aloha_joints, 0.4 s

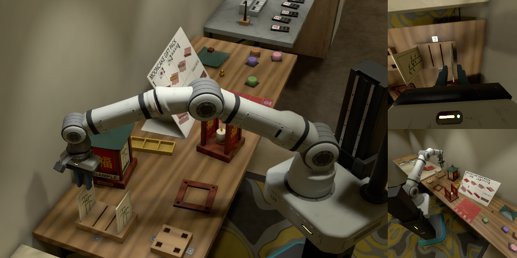R joints 29 56 52 -1 71 117, 690 -348 159, 1 -2 -100, 57 -82 2, 22. Torso joints 513. Base. Camera 1015 732 1242, -44 -65 -62, -83 56 1
[0.502, 0.975, 0.912, -0.012, 1.237, 2.042, 0.20, 0.513, 0.000, 0.000, 0.000]

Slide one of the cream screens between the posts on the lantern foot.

[0.500, 1.003, 0.953, -0.021, 1.161, 2.055, 0.20, 0.513, 0.000, 0.000, 0.000]
